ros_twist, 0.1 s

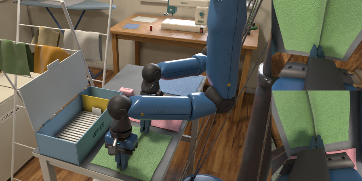R 309 170 19, 1 30 -95, 100 -1 0, 7. L 312 374 16, 0 0 -100, -100 2 0, 7. Base. Camera -4 1001 679, 34 -81 -48, -92 -38 -1

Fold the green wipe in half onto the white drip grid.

right_twist: {linear: {x: 0.000, y: 0.000, z: 0.000}, angular: {x: 0.00, y: 0.00, z: 0.00}}
right_gripper: {position: 0.008}
left_twist: {linear: {x: 0.000, y: 0.000, z: 0.000}, angular: {x: 0.00, y: 0.00, z: 0.00}}
left_gripper: {position: 0.007}
cmd_vel: {linear: {x: 0.000, y: 0.000}, angular: {z: 0.00}}
